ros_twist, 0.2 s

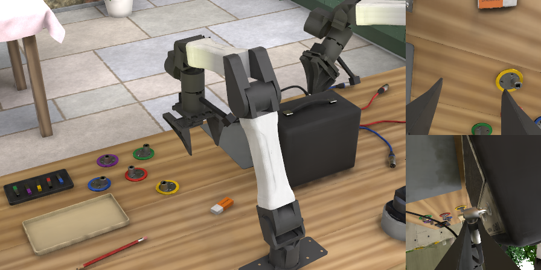R 388 -46 156, -15 75 -64, -99 -8 14, 13. L 397 294 116, 2 0 -100, 0 100 0, 75. Camera -696 940 924, 73 -43 -52, -52 -85 -2

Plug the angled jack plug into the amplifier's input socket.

right_twist: {linear: {x: 0.000, y: 0.000, z: 0.000}, angular: {x: -0.01, y: 0.00, z: -0.01}}
right_gripper: {position: 0.003}
left_twist: {linear: {x: 0.000, y: 0.000, z: 0.000}, angular: {x: 0.00, y: 0.00, z: 0.00}}
left_gripper: {position: 0.075}
